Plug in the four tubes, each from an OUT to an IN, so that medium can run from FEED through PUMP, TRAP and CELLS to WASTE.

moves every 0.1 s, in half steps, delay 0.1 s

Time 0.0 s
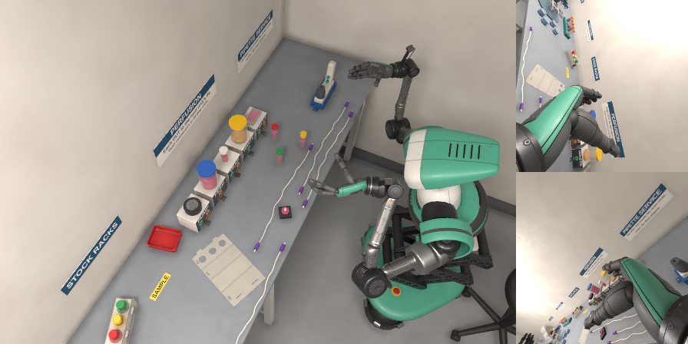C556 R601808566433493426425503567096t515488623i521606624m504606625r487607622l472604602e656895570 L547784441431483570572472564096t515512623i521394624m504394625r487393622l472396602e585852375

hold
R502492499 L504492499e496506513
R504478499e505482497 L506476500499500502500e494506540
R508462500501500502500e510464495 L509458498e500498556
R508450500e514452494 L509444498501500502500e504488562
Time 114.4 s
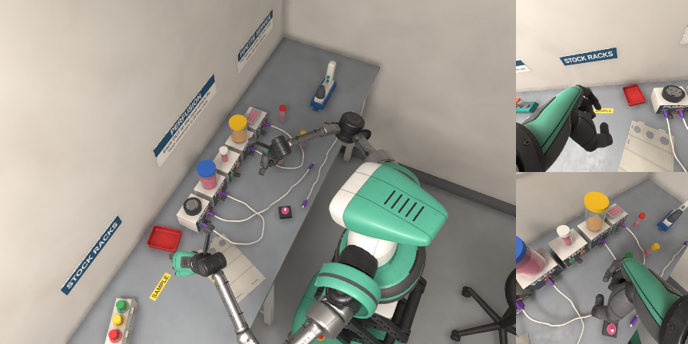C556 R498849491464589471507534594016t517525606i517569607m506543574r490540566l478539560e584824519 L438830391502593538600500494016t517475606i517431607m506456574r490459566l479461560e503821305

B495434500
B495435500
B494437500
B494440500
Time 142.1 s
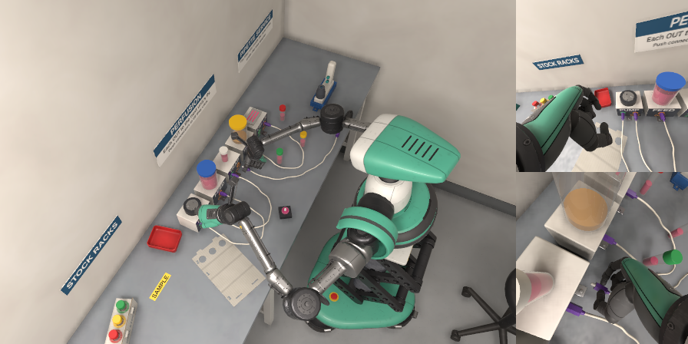C556 R480888513460587470544547577003t518534606i520558607m506545563r490543556l478542551e568831533 L453830429502593537600500495016t517475607i517431608m506456574r490460566l479461560e525820347

Rt501511494i502489493
hold
R500498500
R493500504497502495500
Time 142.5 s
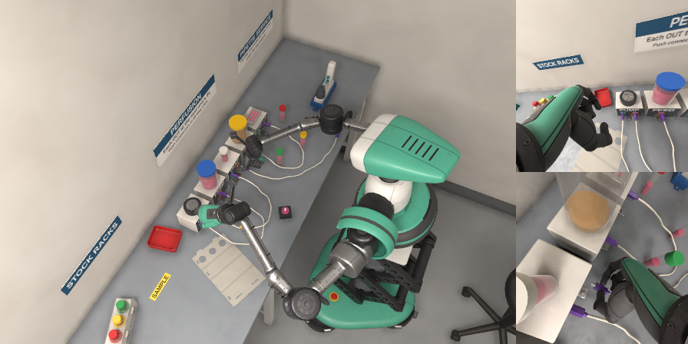C556 R479887514460587470544547577003t518534606i521558607m506545563r490543556l478542551e568831532 L453830429502593537600500495016t517475607i517431608m506456574r490460566l479461560e525820347

R486500506494504492500
R484500506
R486500506
R490498505500500500500
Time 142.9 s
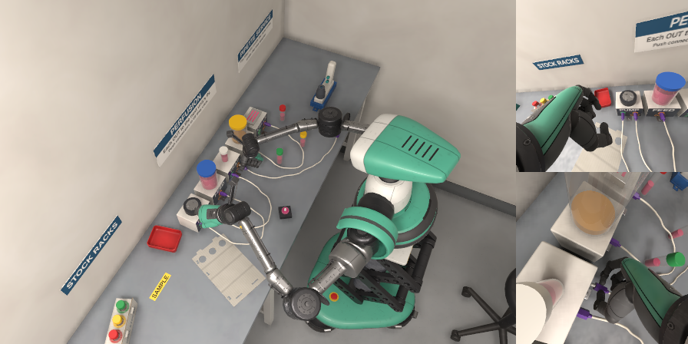C556 R477888515463587468547547575003t518534607i522558607m506545563r490543556l478542551e566830528 L453830429502593537600500495016t517475607i517431608m506456574r490460566l479461560e525820347

R494498505
R495498503495500503500
R494500505493500504500
R494498505502500501500t503511494
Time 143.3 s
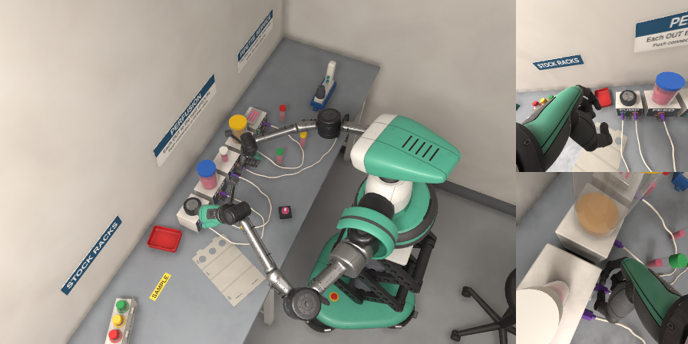C556 R476888515463587467547548574003t517534606i522558607m506545563r490543556l478542551e565830527 L453830429502593538600500495016t517475607i517431608m506456574r490460566l479461560e525820347

R494498505510500495500t504515492i499487492m500500501
R493498504505502497500t506524484i501479484r500500501l500500501
R493500504493502504500t508530477i504474478
R494502507488502507500r499500500
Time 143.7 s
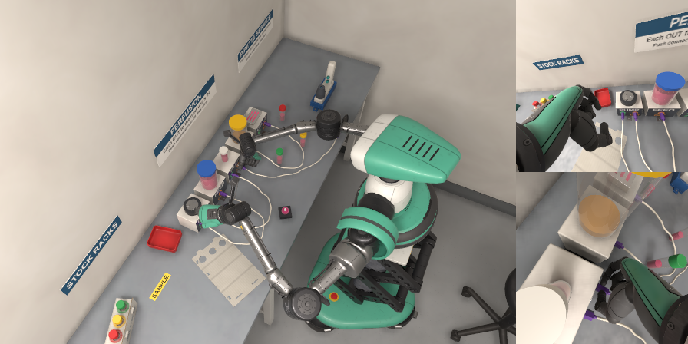C556 R475887516464588469548546575003t516534606i519558607m506545563r490543556l478542551e564830525 L453830429502593538600500495016t517475607i517431608m506456574r490460566l479461560e525820347

R491502510491504503500t508531475i507472477l500500499
R482502511501504498500m500500499r500500499
R478500512511504493500
R475500515516504490500t507529477
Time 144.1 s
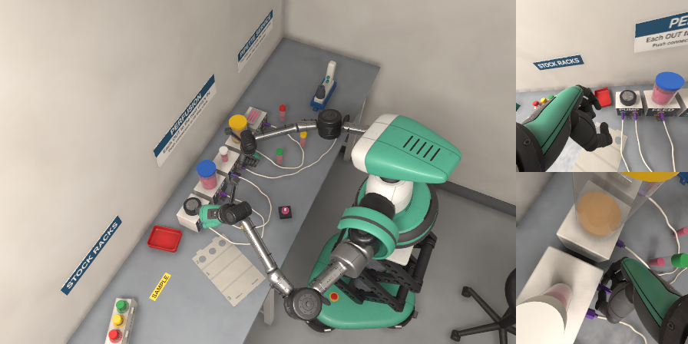C556 R474887515461585465548551571002t515536606i518559608m506545563r489543556l478542551e564830525 L454830429502593538600500495016t517475607i517431608m506456574r490460566l479461560e525820346

R478500516515502492500t507527479i508469473
R482502518500500500500
R487502515487500509500t510524482
R491500516487500509500
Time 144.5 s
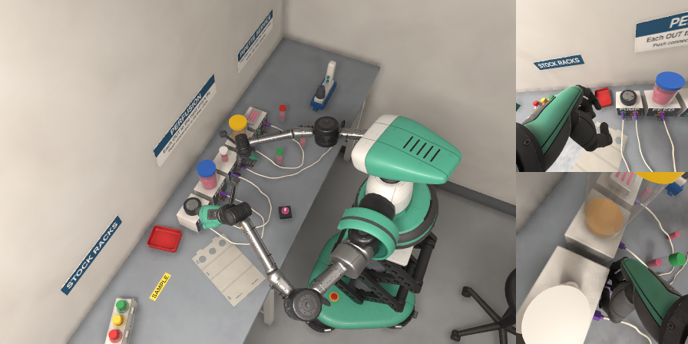C556 R472887516466590472551543575000t511540603i518563609m506545563r490543556l478542551e560828515 L454830428502593538600500495016t517475607i517431608m506456574r490460566l479461560e525820347

hold
hold
hold
R501498504
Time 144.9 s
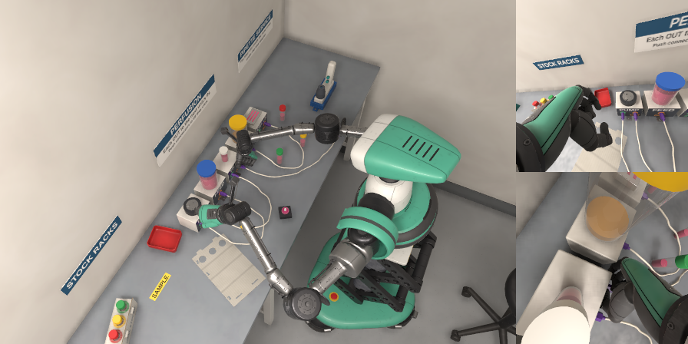C556 R471888517462586466549550571000t511540603i518563609m506545563r490543556l478542551e562829520 L454830429502593538600500495016t517475607i517431608m506456574r490460566l479461560e525820347

R508498502
R508498500
hold
hold
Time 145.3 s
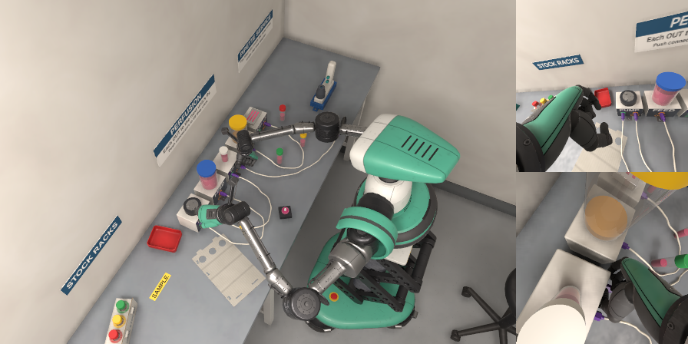C556 R472888516462586466549550571000t514540603i518562609m506545563r490543556l478542551e562830522 L453831429502593537600500495016t517475607i517431608m506456574r490460566l479461560e525820347

hold
hold
hold
R503500505500502500500
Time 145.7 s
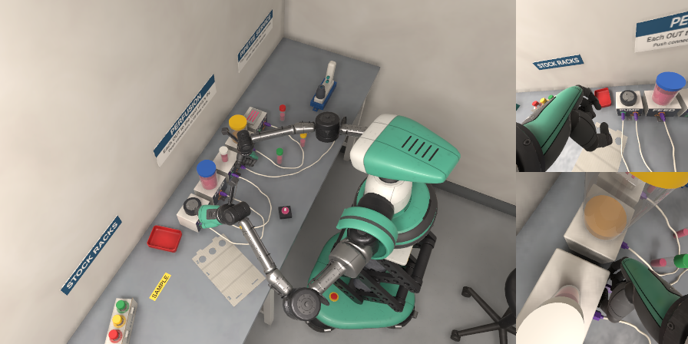C556 R472887516462586466549550572000t515540603i518562609m506545563r490543556l478542551e563830522 L453830429502593538600500495016t517475607i517431608m506456574r490460566l479461560e525820347

hold
hold
hold
hold
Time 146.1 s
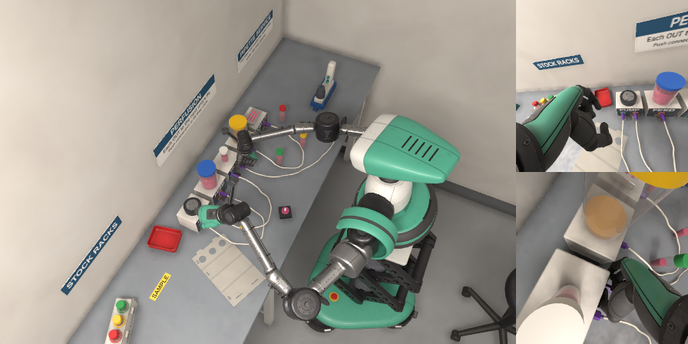C556 R472887516462586466549550571000t515540603i518562609m506545563r490543556l478542551e563830522 L453830429502593538600500495016t517475607i517431608m506456574r490460566l479461560e525820347

hold
hold
hold
Rt506524481
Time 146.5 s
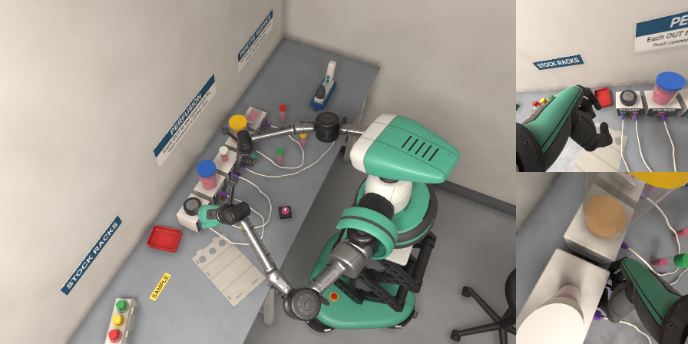C556 R472887516462586466549550571000t515540603i518562609m506545563r490543556l478542551e563830522 L453830429502593538600500495016t517475607i517431608m506456574r490460566l479461560e525820347

hold
hold
R500498506
hold
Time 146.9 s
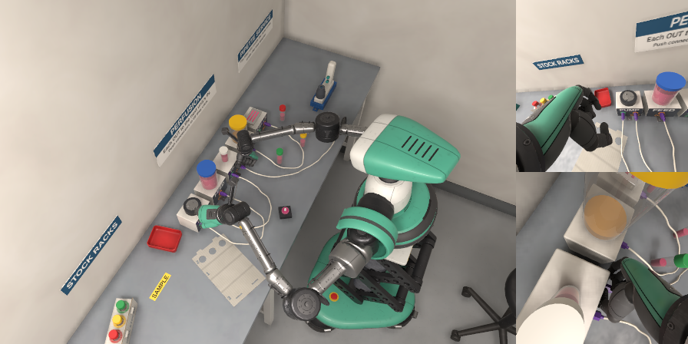C556 R472887516462586466549550571000t514540603i518562609m506545563r490543556l478542551e563830522 L453830429502593538600500495016t517475607i517431608m506456574r490460566l479461560e525820347

hold
Rt505519487i506473481
Rt502507496i502489495
Rt500499500i500501500
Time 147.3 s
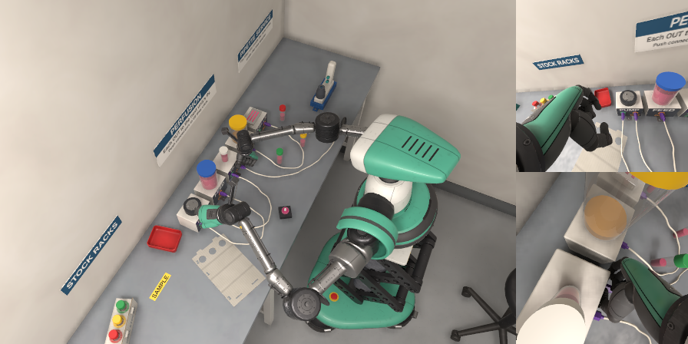C556 R472887516462586466549550571000t514540603i518562609m506545563r490543556l478542551e562830521 L453830429502593538600500495016t517475607i517431608m506456574r490460566l479461560e525820347

Rt500499500
Rt501499500i500503500
Rt501498500i500503500
Rt500493500i499505499m500499502r500499501l500499501
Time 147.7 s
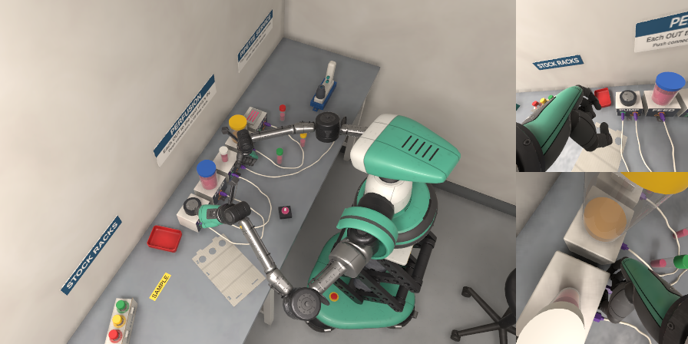C556 R472887517462586466549550571002t513537604i518564610m506545563r490543556l478542551e562830522 L453830429502593537600500494016t517475607i517431608m506456574r490460566l479461560e525820347

Rt501488502i499505499m500499506r500500503
Rt502490502i499503498r500499504l501498505
Rm500500506r500498507l501499504
Rt502498501m500500506l501499506
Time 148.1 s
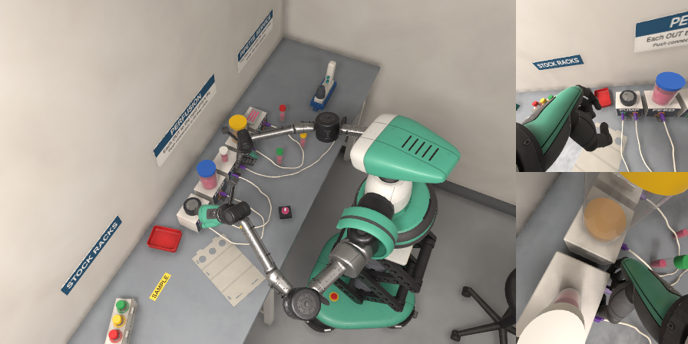C556 R472887517462586466550550571015t515527605i517569608m506544567r490542559l478540553e562830522 L453830429502593537600500495016t517475607i517431608m506456574r490460566l479461560e525820347

Ri500499500r500499505
R500498500m500500503r500500502l501500503
R500488500t501499500r500500502
R502476499t502499501l500500501
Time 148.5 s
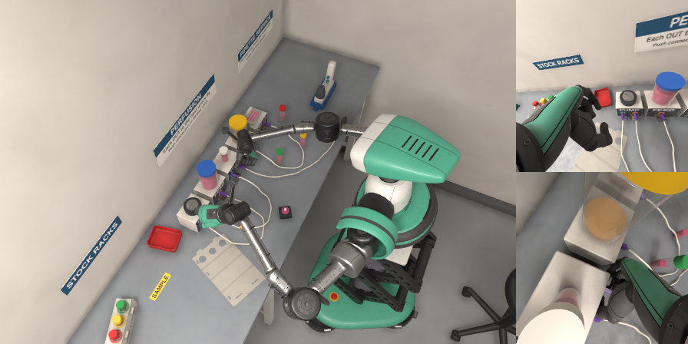C556 R472887517462586466549550571016t516526606i517569608m506544573r490540565l479539558e562830522 L453830429502593537600500495016t517475607i517431608m506456574r490460566l479461560e525820347

R507464496e505480518
R512462493
R510474495
R505490497t499500499
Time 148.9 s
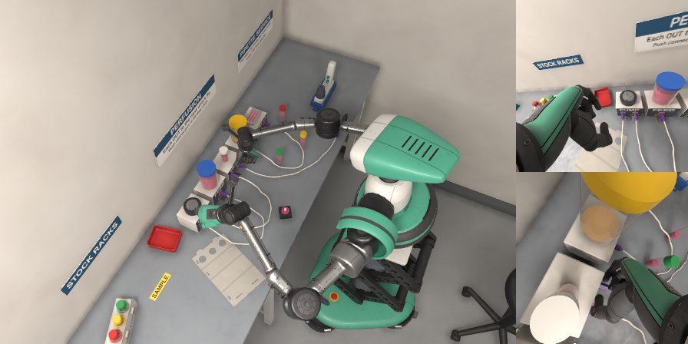C556 R473881516461586467549550571016t518525607i517568608m506544574r490540566l478539559e563826525 L453830429502593537600500495016t517475607i517431608m506456574r490460566l479461560e525820347

hold
hold
R502508501499498502500
R506516500501496502500
R508528500503496505500
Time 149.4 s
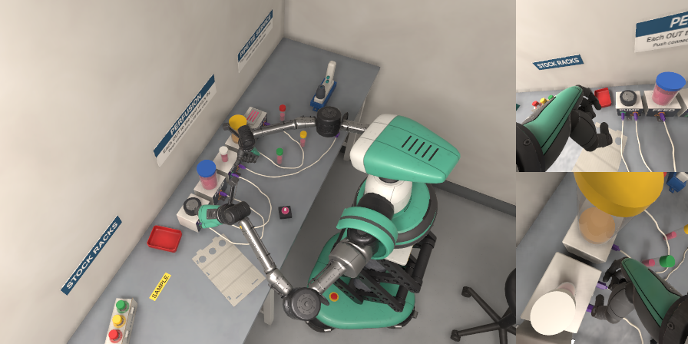C556 R474880516461586466549550571016t517525606i517568608m506544574r490540566l478539559e564826526 L453830429502593538600500495016t517475607i517431608m506456574r490460566l479461560e525820347

R507534498504496507500
R502532501503496505500
R499522502
R499512502
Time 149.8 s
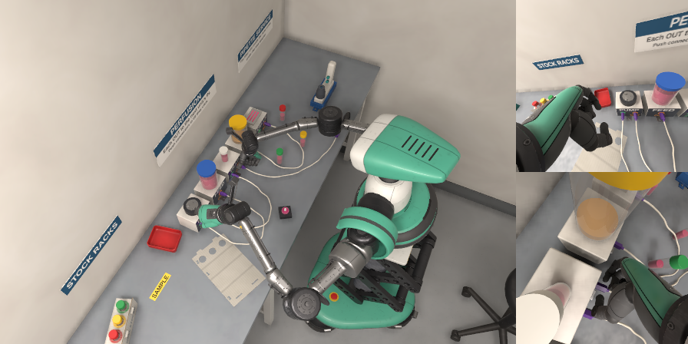C556 R475887516459585467545550574016t517525606i517568608m506544574r490540566l478539559e566830529 L453830429502593537600500494016t517475607i517431608m506456574r490460566l479461560e525820347

hold
hold
Rt500502500i500497500
Rt501505500i501495500
Ri501495500
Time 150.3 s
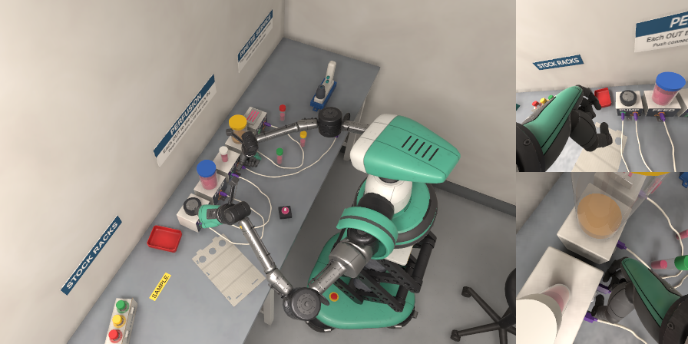C556 R475888516459585467545550574016t517525606i517568608m506544574r490540566l478539559e566831529 L453830429502593537600500495016t517475607i517431608m506456574r490460566l479461560e525820347

Ri500495500
Rt500502500i500495500
Ri501495500
Rt500502500i501495500
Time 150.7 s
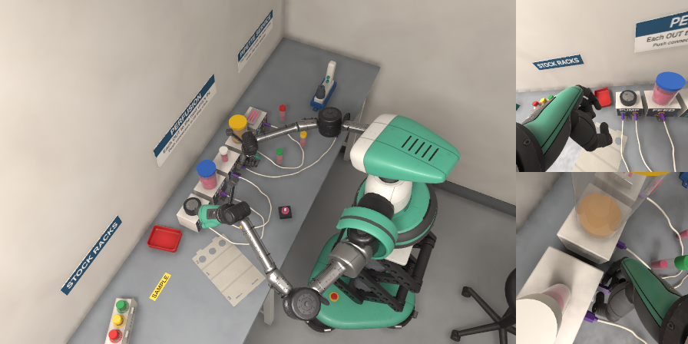C556 R475888516459585467545550574008t518530606i518561608m506544574r490540566l478539559e566831529 L453830429502593537600500495016t517475607i517431608m506456574r490460566l479461560e525820347

Rt500503500i500499500
Rt500504500
Rt500505498i501494497
Rt502516491i504482489m500500498r500500497l501500498
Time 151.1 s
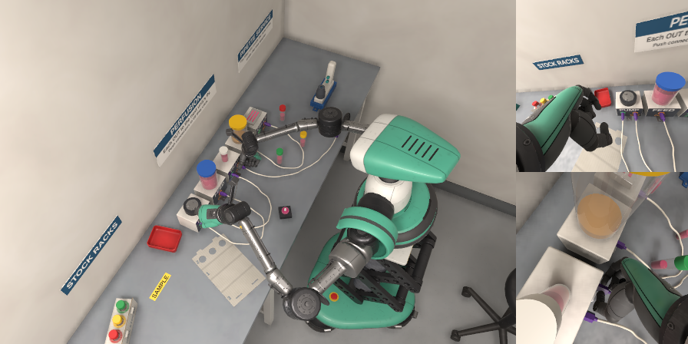C556 R475888516459585467545550574004t518533606i518559608m506544574r490540566l478539559e566831529 L453830429502593537600500495016t517475607i517431608m506456574r490460566l479461560e525820347

Rt504526482i507473478m500500497
Rt504528479i507472474m500500497r500500497l501500497
Rt504529479i508471474m500500497r500500497
Rm500500497r500500497l500500498
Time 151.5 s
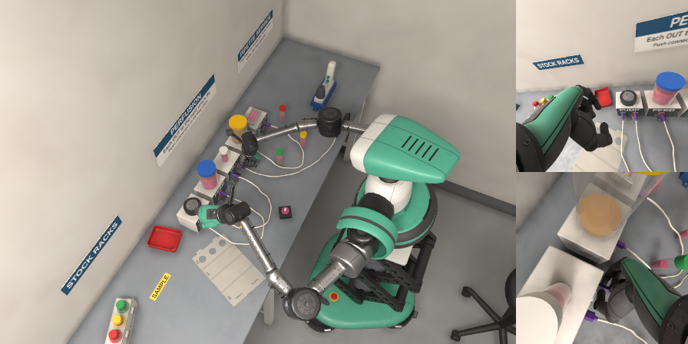C556 R475888516459585467544550574001t518535605i518558608m507544571r490540563l479539557e566831529 L453830429502593538600500495016t517475607i517431608m506456574r490460566l479461560e525820347

Ri508470473m500500497r500500497l500500498
Rm500500497r500500497l500501498
hold
Ri508469472m500500497r500501497l500501498
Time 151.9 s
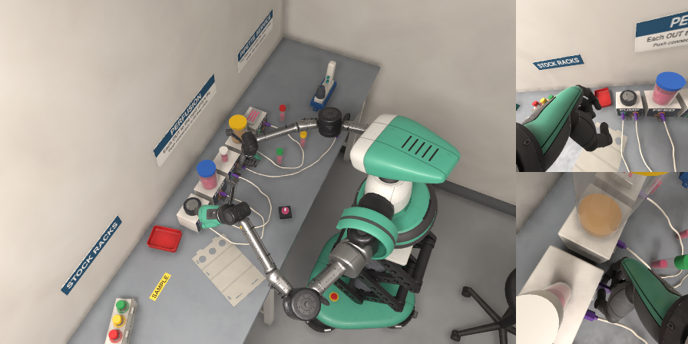C556 R474888516459585467544550574000t518536605i518559609m507544567r490540560l479540554e566831529 L453830429502593538600500495016t517475607i517431608m506456574r490460566l479461560e525820347

hold
R501498504
R499496504t504527480m500501498r499501499l500501498
R498496506
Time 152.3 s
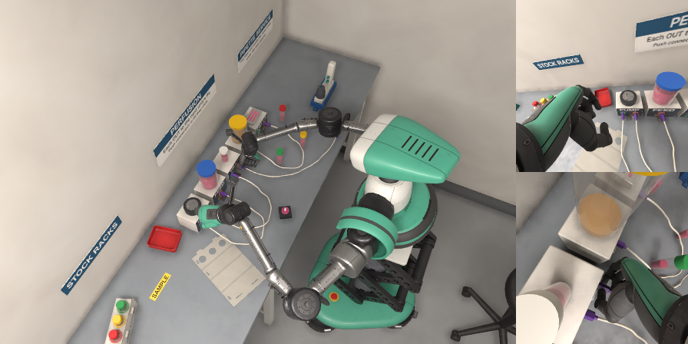C556 R474888516459585467544550574000t518537605i518559609m507544564r490541557l479541552e566831529 L453830429502593538600500495016t517475607i517431608m506456574r490460566l479461560e525820347

R496496505498502499500
R494496507493504502500r500501499
R491496508488504505500
R489496509496504501500
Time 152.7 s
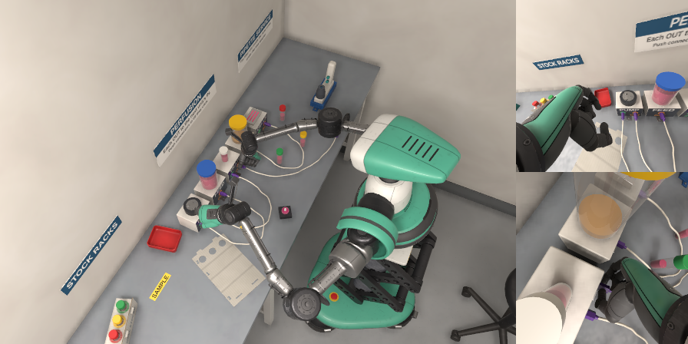C556 R474888516460585466545551573000t517537605i518559609m507545563r490542557l478542551e566831528 L453830429502593538600500495016t517475607i517431608m506456574r490460566l479461560e525820347

R484496510508504494500
R480498511515502492500
R479498513515502492500
R484498512504500499500t507525482i508468471r500501500
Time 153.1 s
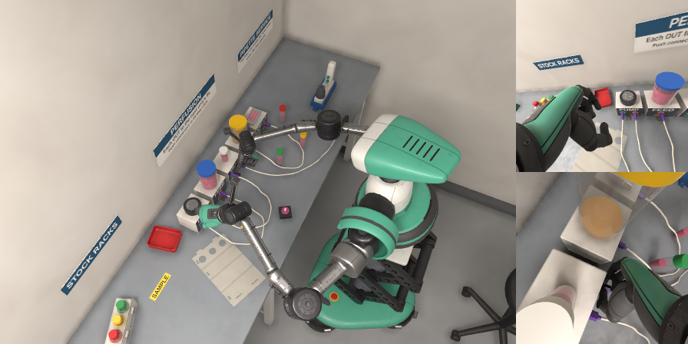C556 R473887517461586468548549573000t515538605i518560609m507545563r490542556l478542551e563830523 L454830429502593538600500495016t517475607i517431608m506456574r490460566l479461560e525820347

R488498513494500507500t507525480i508468473
hold
R490498512497500503500
hold
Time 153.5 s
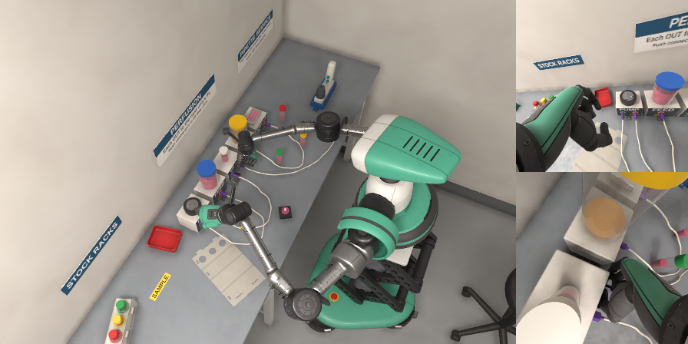C556 R472887517460586468548550572000t514539604i518561609m507545563r490543556l478542551e563830522 L454830429502593538600500494016t517475607i517431608m506456574r490460566l479461560e525820347

hold
R498498506
R508498502
R508498502
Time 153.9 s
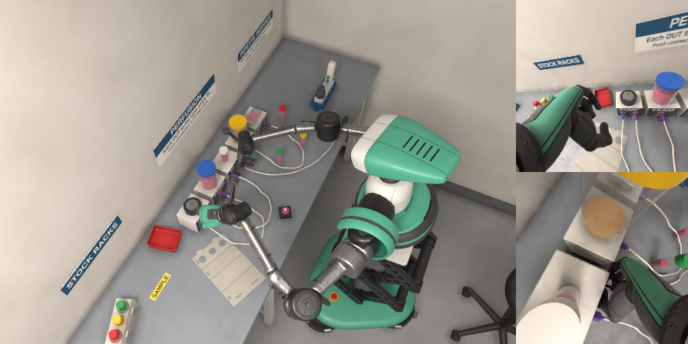C556 R472887517459586468548550572000t514539604i518561609m507545563r490543556l478542551e563830523 L454830429502593538600500495016t517475607i517431608m506456574r490460566l479461560e525820347

R506498502
hold
hold
hold
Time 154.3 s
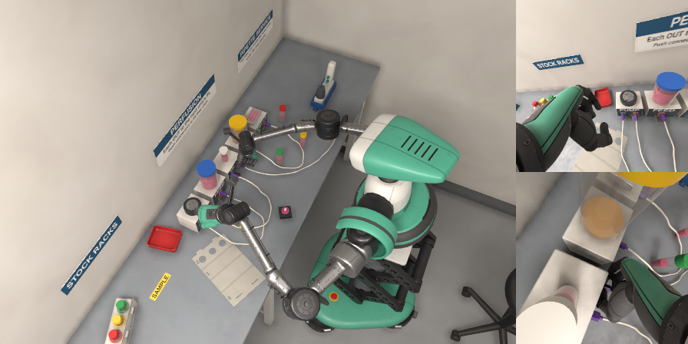C556 R472887517460585468548550572000t515538605i518561609m507545563r490543556l478542551e564830525 L453831429502593538600500495016t517475607i517431608m506456574r490460566l479461560e524820347

R506498502
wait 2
Rt504521485i505474481
Rt502508496i502490495
Rt500499500i500501500
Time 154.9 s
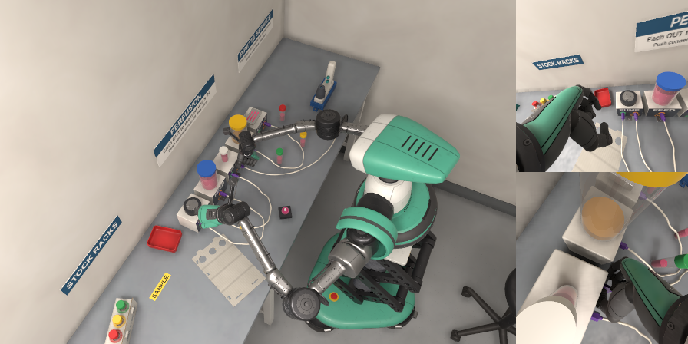C556 R473887517460585467547550572000t516538605i518560609m507545563r490543556l478542551e564830525 L453831429502593537600500495016t517475607i517431608m506456574r490460566l479461560e525820347

Rt500499500
Rt500499499i499502499
Rt500498500i500503500
Rt500494501i499506499m500499502r500499501l500499501
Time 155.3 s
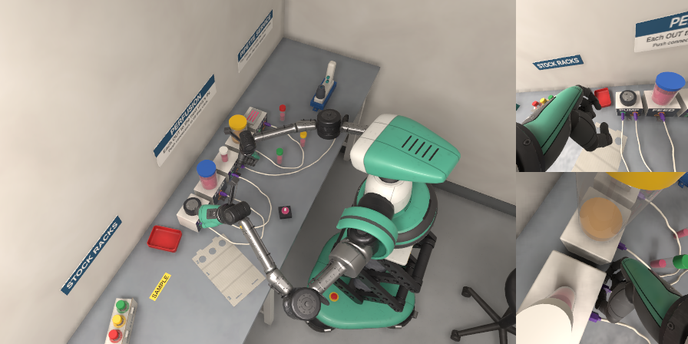C556 R473887517460586467548550572003t516536605i518562609m507545563r490543556l478542551e564830526 L453830429502593537600500494016t517475607i517431608m506456574r490460566l479461560e525820347

Rt500488501i499507499m500499505r500500503
Rt501491501m500498507r500499504l500499504
Ri499502499m500499507r500499503
Rm500500506r500497504l501499506
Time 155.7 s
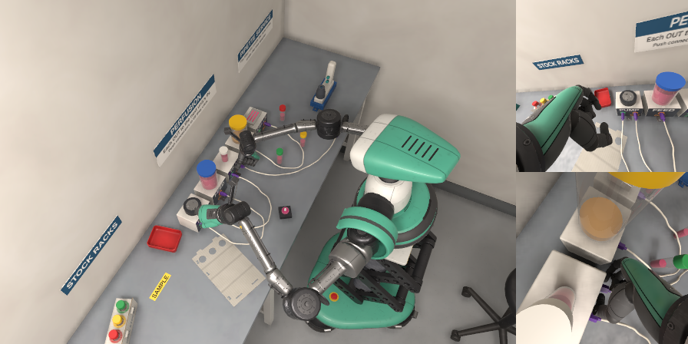C556 R473887517460586467548550572015t516526606i517569608m507544568r490542559l478540552e564830526 L453830429502593537600500495016t517475607i517431608m506456574r490460566l479461560e525820347

Rr500498504
R502496499l501499504
R515484498m500500501r500500502l500500502
R528470498r500500502e519486539
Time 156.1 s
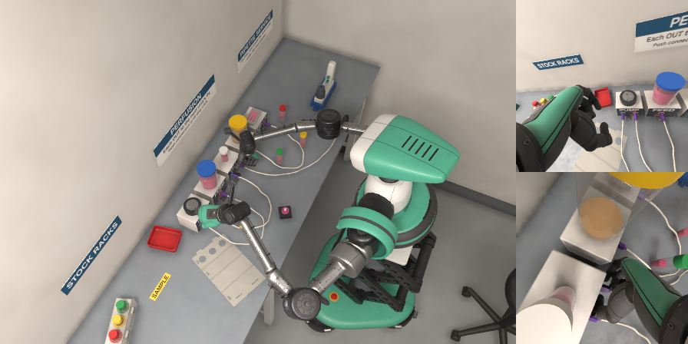C556 R473887517460586467548550572016t517525606i517569607m507543573r490540564l479539558e564830526 L453830429502593537600500495016t517475607i517431608m506456574r490460566l479461560e525820347

R539456495504490501500
R547446489510480503500
R547436483513472506500
R546432478513470506500
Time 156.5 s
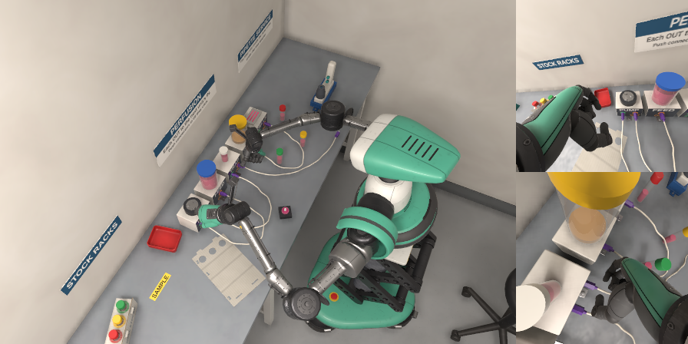C556 R481879516460586468542548577016t517525606i517569607m507543574r490540565l478539559e570827536 L453830429502593538600500494016t517475607i517431608m506456574r490460566l479461560e525820347

R545428474513470506500r500500501
R543424469515470505500e523462528
R542420465515470505500e517456520
R540422464513472504500
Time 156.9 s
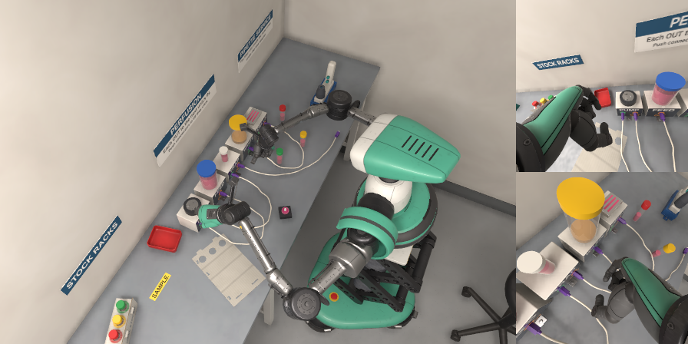C556 R490864511463587469522541588016t517525606i517569607m507543574r490540566l478539559e575821544 L453830429502593538600500494016t517475607i517431608m506456574r490460566l479461560e525820347

R533434468510478503500
R521452477506486502500
R510476486502492501500
hold
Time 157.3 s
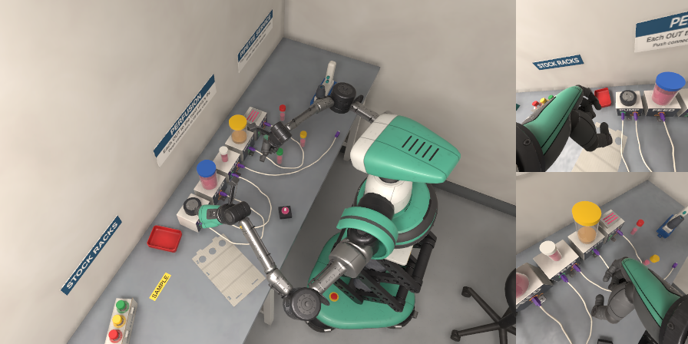C556 R497851505465589470508535593016t517525606i517569607m507543574r490540566l478539559e577815546 L453830429502593538600500495016t517475607i517431608m506456574r490460566l479461560e525820347

hold
hold
B500497500
B500488500
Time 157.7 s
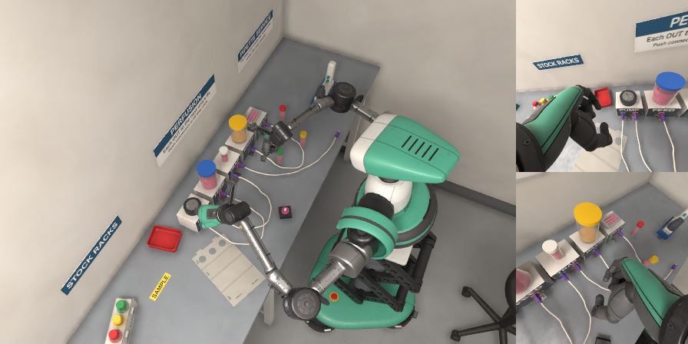C556 R497850504466589469505534594016t517525606i517569607m507543574r490540566l478539559e577814546 L453830429502593537600500495016t517475607i517431608m506456574r490460566l479461560e525820347

B501475500
R504498507 B501462499
B501451499
B501443499
